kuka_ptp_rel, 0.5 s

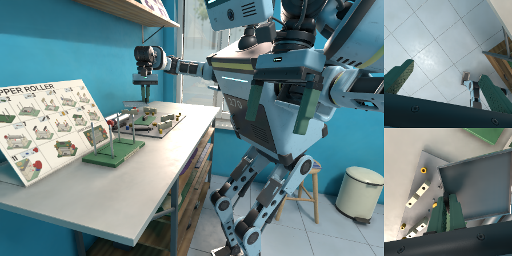R joints 122 64 -81 116 -83 100 -36, 447 -316 177, 0 1 -100, 100 -2 0, 7. L joints 139 85 -77 132 103 -109 48, 350 394 268, 19 8 -98, 1 -100 -8, 110. Torso joints 383. Base. Camera 643 670 370, -39 -86 -32, -91 40 4

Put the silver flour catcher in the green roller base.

R: PTP_REL {A1 1.53, A2 -20.98, A3 0.32, A4 -16.04, A5 -0.93, A6 1.51, A7 21.42}
R: GRIP(0.0)
L: PTP_REL {A1 0.05, A2 -0.02, A3 0.04, A4 0.02, A5 0.05, A6 -0.04, A7 0.05}
